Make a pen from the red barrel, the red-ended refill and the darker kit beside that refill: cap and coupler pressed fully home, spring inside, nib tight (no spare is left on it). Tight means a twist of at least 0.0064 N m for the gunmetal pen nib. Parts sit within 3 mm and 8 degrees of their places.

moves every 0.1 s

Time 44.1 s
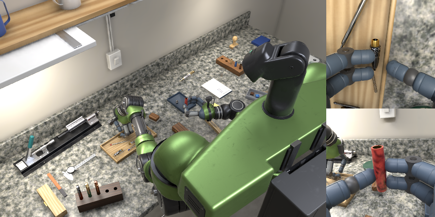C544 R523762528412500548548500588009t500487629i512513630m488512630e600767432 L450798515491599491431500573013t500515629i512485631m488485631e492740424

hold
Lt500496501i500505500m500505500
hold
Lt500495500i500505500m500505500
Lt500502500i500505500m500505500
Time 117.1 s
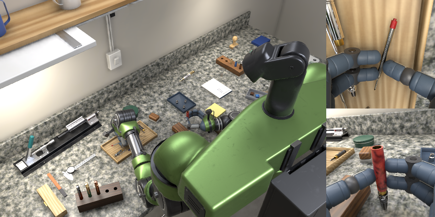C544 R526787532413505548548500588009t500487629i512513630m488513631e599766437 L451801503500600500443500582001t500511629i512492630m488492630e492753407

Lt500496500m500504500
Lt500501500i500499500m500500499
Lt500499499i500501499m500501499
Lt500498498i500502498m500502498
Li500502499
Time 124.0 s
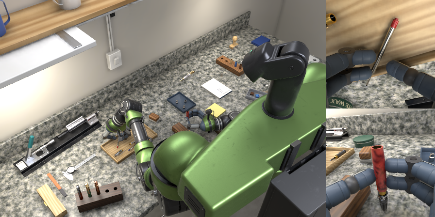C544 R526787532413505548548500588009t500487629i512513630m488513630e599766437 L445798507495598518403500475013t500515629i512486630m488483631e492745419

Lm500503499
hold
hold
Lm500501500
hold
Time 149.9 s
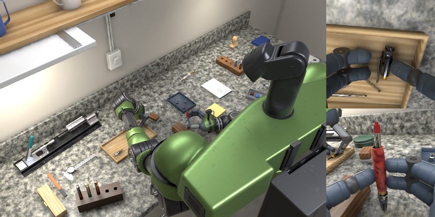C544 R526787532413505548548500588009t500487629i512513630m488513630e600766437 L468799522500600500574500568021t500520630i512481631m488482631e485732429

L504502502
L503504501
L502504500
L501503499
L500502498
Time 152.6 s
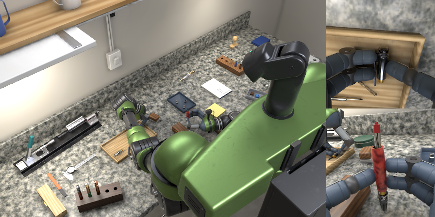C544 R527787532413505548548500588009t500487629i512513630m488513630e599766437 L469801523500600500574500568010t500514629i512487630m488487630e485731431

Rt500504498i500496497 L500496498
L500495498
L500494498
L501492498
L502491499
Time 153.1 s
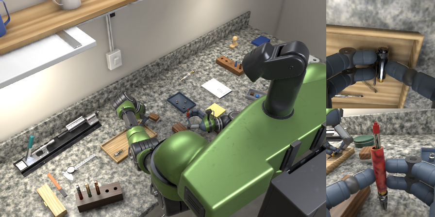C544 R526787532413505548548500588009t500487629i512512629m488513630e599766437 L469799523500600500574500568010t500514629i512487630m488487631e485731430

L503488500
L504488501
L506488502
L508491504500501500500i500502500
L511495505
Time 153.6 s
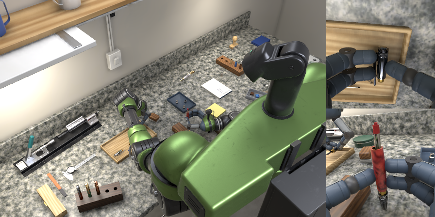C544 R526787532413505548548500588009t500487629i512512629m488513630e600766437 L471795524500600500574500567009t500514629i512487631m488487631e486731430

Ri500497499 L513498507
L514499507501501500500
L513499507501501500500
L512500505
L508499503500501500500
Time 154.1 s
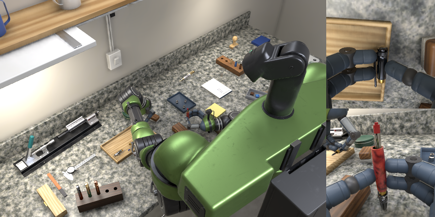C544 R527787532413505548548500588009t500487629i512513630m488513630e599766437 L476796527500600500575500566009t500513628i512487631m488487631e488729433

hold
hold
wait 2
L500501498500501500500
L501502499500502500500
L501503499
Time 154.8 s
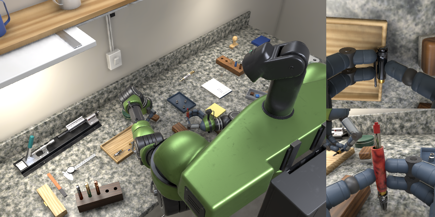C544 R527787532413505548548500588009t500487629i512513630m488513630e599766437 L477796528500600500576500565009t500513628i512487631m488487631e488728434

L501504499500502500500
L501504499
L500503499
hold
hold
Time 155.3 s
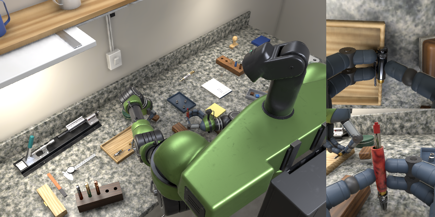C544 R527787532413505548548500588009t500487629i512513630m488513630e599766437 L477798528500600500577500564009t500513628i512487631m488487631e488726435

hold
hold
Lt500499500i500501499m500501499
Lt500500501i500501500m500499500
Lt500502500i500498500m500498500
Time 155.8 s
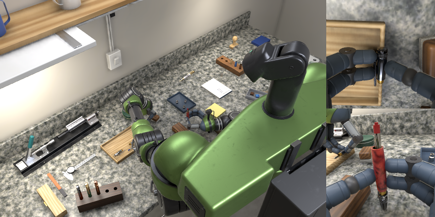C544 R527787532413505548548500588009t500487629i512513630m488513630e599766437 L477798528500600500577500564009t500513628i512487631m488487631e488726435

hold
hold
hold
Li500499500m500499500
Lt500501501
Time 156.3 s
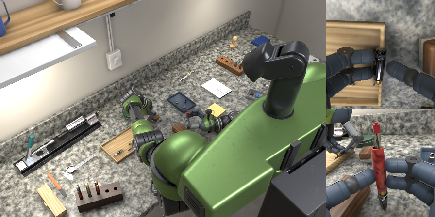C544 R526787532413505548548500588009t500487629i512513630m488513630e600766437 L477798528500600500577500564013t500515628i512485631m488485631e488726435

L501500498
hold
L501501498
L501501498
hold
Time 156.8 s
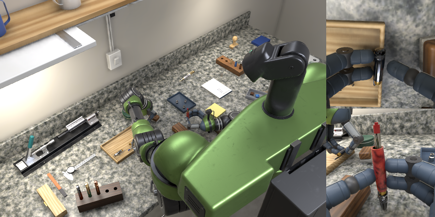C544 R527787532413505548548500588009t500487629i512513630m488513630e599766437 L477798528500600499577500564014t500516629i512484631m488484631e488726435

hold
hold
Li500501499
hold
hold
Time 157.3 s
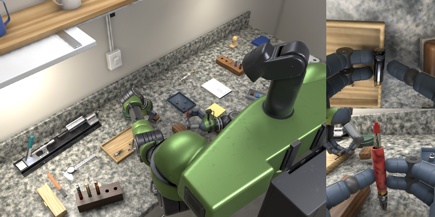C544 R526787532413505548548500588009t500487629i512513630m488513630e599766437 L477799528500600500577500564014t500516629i512485631m488484631e488726435

hold
hold
Lt500495500m500506499
Li500499500
hold
Lt500500499i500501500m500500499
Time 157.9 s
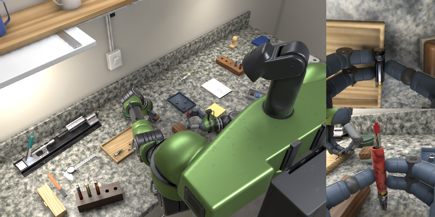C544 R527787532413505548548500588009t500487629i512513630m488513630e599766437 L477799528500600500577500564009t500512630i512484630m488488631e488726435

Lt500498498i500503499m500502498
hold
hold
hold
L500496498
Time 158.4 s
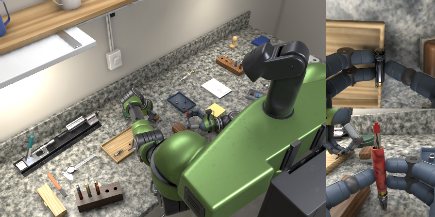C544 R527787532413505548548500588009t500487629i512513630m488513630e599766437 L477799528500600500577500564009t500512629i512485630m488488630e488726435

L500492498
L500487498
L500484498
L500484498
L500486499
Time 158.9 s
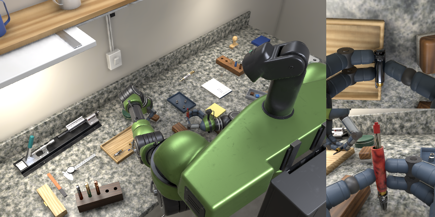C544 R527787532413505548548500588009t500487629i512513630m488513630e599766437 L477795528500600500577500564009t500512629i512485630m488488630e488727434

L500490498
Ri500497500m500496498
hold
hold
hold
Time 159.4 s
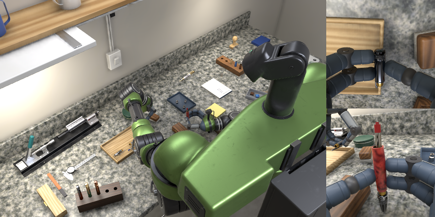C544 R527787532413505548548500588009t500487629i512513631m488512630e599766437 L477792528500600500577500564009t500512629i512485630m488488630e488728434

hold
L502496500503502500500
L504492503506503500500
L507485507511507500500
L511480510515509500500
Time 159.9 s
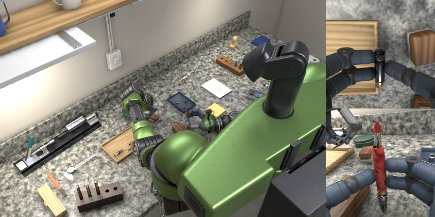C544 R526787532413505548548500588009t500487629i512513631m488512630e599766437 L478790530500600506579496561009t500512629i512485630m488488630e489730433

L514477511519512501500
L516479510521513501500
L518481508522513502500
L519485506523513502500
L521489505523513502500
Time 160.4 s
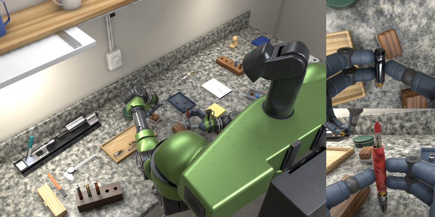C544 R527787532412505548548500588009t500487629i512513631m488512630e600766437 L485783534502594534588483543009t500512629i512485630m488488630e492739426

Ri500496497 L522492503523513502500
L523493502523513502500
L523494501523512502500
L523493500524512502500
L523492499524512502500
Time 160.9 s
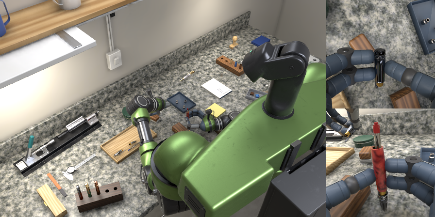C544 R527787532412505548548500588009t500487629i512512630m488512630e599766437 L494780536508580560595475521009t500512629i512485630m488488630e495747417

L524489498524512503500
L524488497524512503500
L525487497524512503500
L525486496524512503500
L525485495524511503500
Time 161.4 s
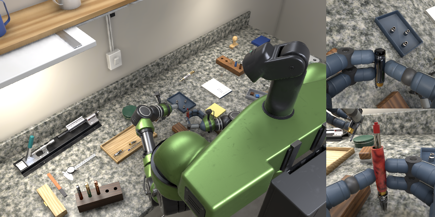C544 R527787532413505548548500588009t500487629i512512630m488512630e599766437 L502776536515560579597475500009t500512629i512485630m488488630e498753409

L526486494524511503500
L526487493524510503500
L526487492525510503500
L527488491525510503500
L527487491525510503500
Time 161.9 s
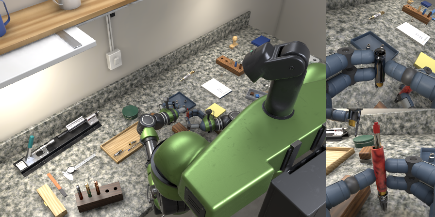C544 R527787532413505548548500588009t500487629i512512630m488512630e599766437 L514770534527530592596484477009t500512629i512485630m488488630e501757403

L528487491525510503500
L528486491524509503500i500502499m500501500
L527487494522508503500
L525490497519507503500
L521495503514505502500
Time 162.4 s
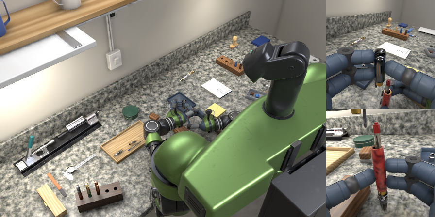C544 R527787532413505548548500588009t500487629i512512630m488512630e599766437 L524765532536506593593495465009t500512629i512485630m488487630e503758401

L516500508509504501500
L510503508
L506504506
hold
hold
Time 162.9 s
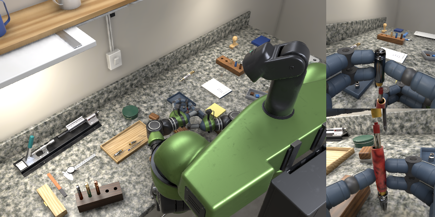C544 R527787532413505548548500588009t500487629i512512630m488512630e599766437 L528766535539499592592499461009t500512629i512485630m488487631e504756405

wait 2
L500500499
L501501498501500501500
L501502497
L501502496
L501503497
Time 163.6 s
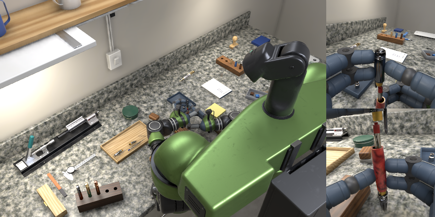C544 R527787532413505548548500588009t500487629i512512630m488512630e599766437 L528766534539498592592500461009t500512629i512485630m488487631e504756405

hold
hold
L500501498
Ri500497499 Lt500499500
hold
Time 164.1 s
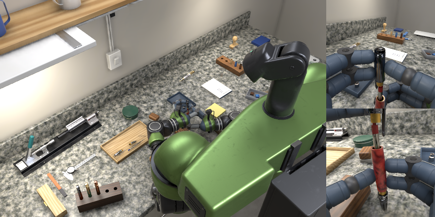C544 R527787532413505548548500588009t500487629i512512630m488512630e599766437 L529767534539498592592500461009t500513629i512485630m488488630e504756405

Lt500498500
Lt500497499i500503499m500502500
hold
hold
L500499499i500503498m500502499
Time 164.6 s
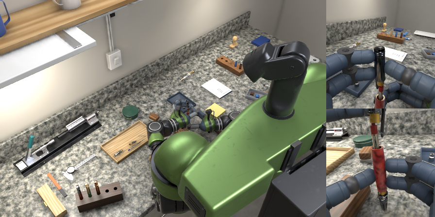C544 R527787532413505548548500588009t500487629i512513630m488513630e599766437 L529767534539498592592500461009t500512629i512485630m488488631e504756405

L500498499501499501500
L500498498503497501500
L500498497504495501500
L500498497506494501500
L500498497506493502500
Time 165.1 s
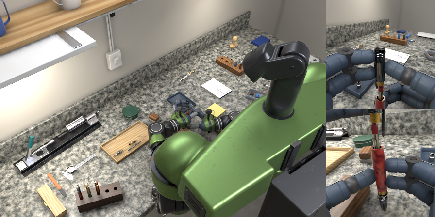C544 R527787532413505548548500588009t500487629i512513630m488512630e599766437 L529767534535496593594502465008t500512629i512486630m488488631e505757403

L500498497506493502500
L500498497505494501500
L500498498504496501500
hold
hold
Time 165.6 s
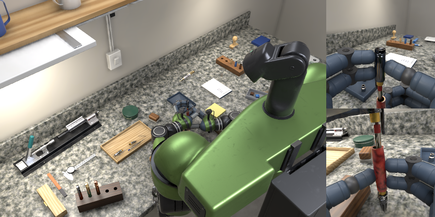C544 R527787532413505548548500588009t500487629i512513630m488512630e599766437 L528766534529490595596506472008t500512629i512486630m488488631e506759400

hold
hold
L500499499499500499500
L500499499498500498500
L500499500497500497500
L499499500497500497500
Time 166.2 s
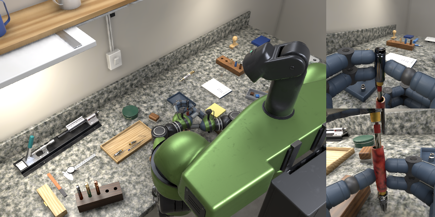C544 R527787532413505548548500588009t500487629i512513630m488512630e599766437 L529767534528491595596504472008t500512629i512486630m488488631e506759400

L499499500
L499499499498500499500
L500500499
hold
L500501499
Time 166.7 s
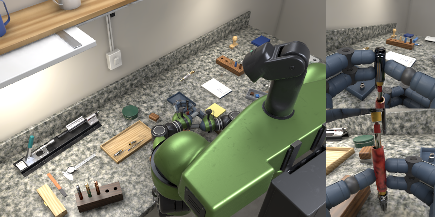C544 R527787532413505548548500588009t500487629i512513630m488512630e599766437 L528767534528493596596501472008t500512629i512486630m488488631e506759400

L500501499
hold
hold
L500500498t500497498i500502500
hold
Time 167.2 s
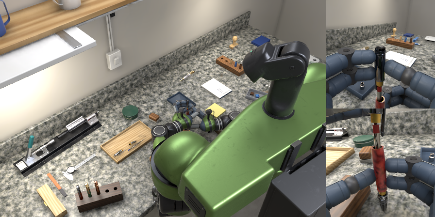C544 R527787532413505548548500588009t500487629i512513630m488512630e599766437 L528767534528494596596501472008t500512629i512486630m488488631e506758401

hold
hold
hold
L500499498
L500499497
L500499496
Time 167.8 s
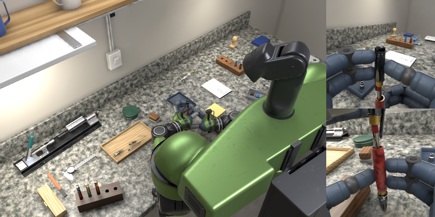C544 R527787532413505548548500588009t500487629i512513630m488512630e599766437 L528767534528494596596501472008t500512629i512486630m488488631e506759400

L500499496
L501499497
L502499498
L502499499
L502499500
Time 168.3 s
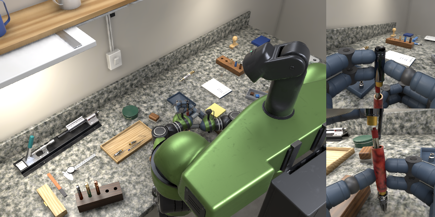C544 R527787532413505548548500588009t500487629i512513630m488512630e599766437 L529767533528494596596501472008t500512629i512486630m488488631e506759400

L501499501
L500499501
L499499501
L498499501
hold
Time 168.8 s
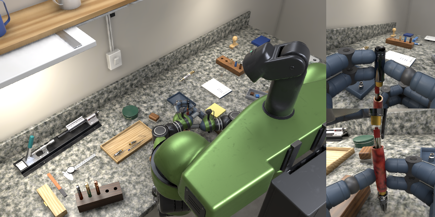C544 R527787532413505548548500588009t500487629i512513630m488512630e599766437 L529767534528494596596501472008t500512629i512486630m488488631e506758401

L497500499
L497500498
L497500497
L499499496
L500499495
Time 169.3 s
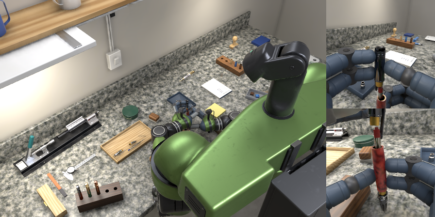C544 R527787532413505548548500588009t500487629i512513630m488512630e599766437 L528768534528494596596501472008t500512629i512486630m488488631e506758401

Lm500503498
L501499496
L502499498
L502499500
hold
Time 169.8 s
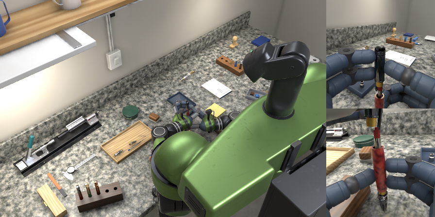C544 R527787532413505548548500588009t500487629i512513630m488512630e599766437 L529768533528494596596501472008t500512629i512486630m488488630e506759400

hold
hold
hold
hold
hold
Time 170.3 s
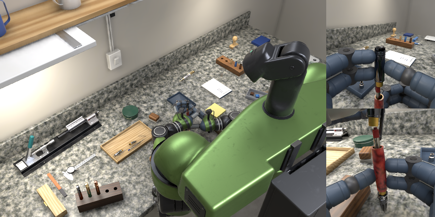C544 R527787532413505548548500588009t500487629i512513630m488512630e599766437 L529768534528494596596501472008t500512629i512486630m488488630e506759400

hold
hold
L499499499
L499499500
hold
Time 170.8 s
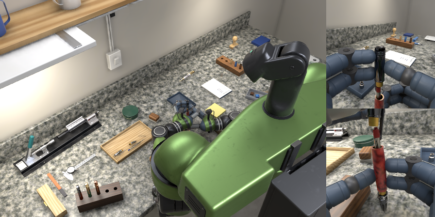C544 R527787532413505548548500588009t500487629i512513630m488512630e599766437 L529768534528494596596501472008t500512629i512486630m488488630e506759400

L499499500
L500500500
L500501499
hold
L500502498
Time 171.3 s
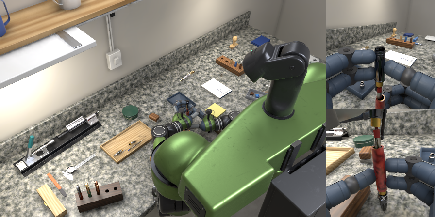C544 R527787532413505548548500588009t500487629i512513630m488512630e599766437 L528768534528493596596501472008t500512629i512486630m488488630e506758401

hold
hold
hold
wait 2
L500498499
L500497499
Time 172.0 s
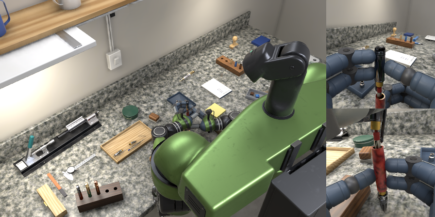C544 R527787532413505548548500588009t500487629i512513630m488512630e599766437 L528768534528494596596501472008t500512629i512486630m488488630e506758401

R500499499499500500500 L500496499501501499500
R500499500498500500500 L500496500
R500499501497500501500 L501497501501502499500
R501499501496500502500 L501498503502503499500
R501499502495500502500 L502499504502504499500
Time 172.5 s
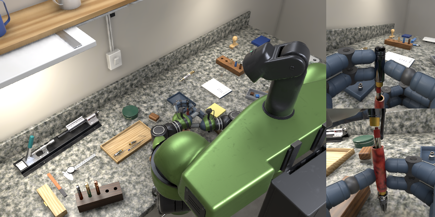C544 R527787532412506548548503588009t500487629i512513630m488512630e599766438 L529768535530492595595501470008t500512629i512486630m488488630e506758402

R501500502494501502500 L502499504502504499500
R501500501495501502500 L502499503502504499500
R501499500496500502500 L501499502
L501499501501502499500
hold
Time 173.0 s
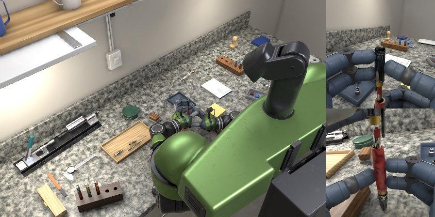C544 R527787533412506548548510587009t500487629i512513630m488512630e599766438 L530768537534490593594500466008t500512629i512486630m488488630e505755406

R500499499500500500500 L500499499
hold
hold
hold
hold
hold
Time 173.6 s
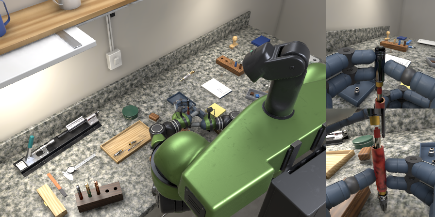C544 R527787533412506548548510587009t500487629i512513630m488512630e599766439 L530768537535490593594500465008t500512629i512486630m488488630e505755407

Lt500498499i500503498m500503499
hold
hold
hold
hold
hold
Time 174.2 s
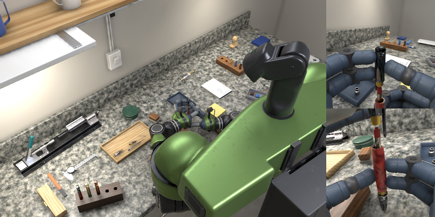C544 R527787533412506548548510587009t500487629i512513630m488512630e599766439 L530768537535490593594500465008t500512629i512487629m488488631e505755407

hold
hold
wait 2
Li500501500
L500500498
hold
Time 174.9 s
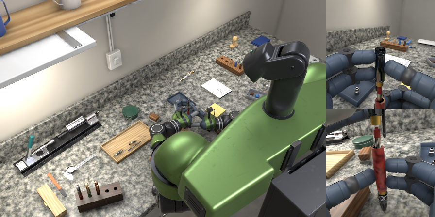C544 R527787533412506548548510587009t500487629i512513630m488512630e599766439 L530768537535490593594500465008t500512629i512486630m488488631e505755407

hold
hold
hold
Ri500496498m500497499
hold
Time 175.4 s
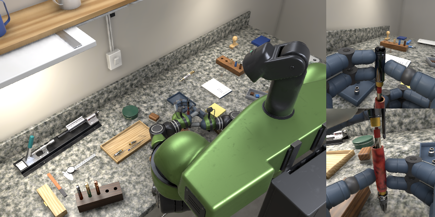C544 R527787533412506548548510587009t500487629i512513630m488513630e599766439 L530768537535490593594500465008t500512629i512486630m488488631e505755407

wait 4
L499499499
hold
hold
L500499499
L500500499
hold
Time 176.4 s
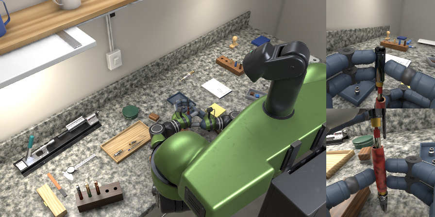C544 R527787533412506548548510587009t500487629i512513630m488513630e599766439 L529768537535490593594500465008t500512629i512486630m488488631e505755407

L500501498
L500501498
L500502498
L500502498
hold
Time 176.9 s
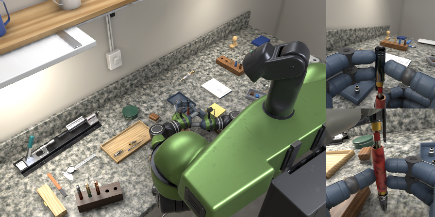C544 R527787533412506548548510587009t500487629i512513630m488513630e599766439 L530769537535489593594500465008t500512629i512486630m488488631e505755407

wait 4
L500499498
hold
L501499497
L501499497
L501499497
L501499497
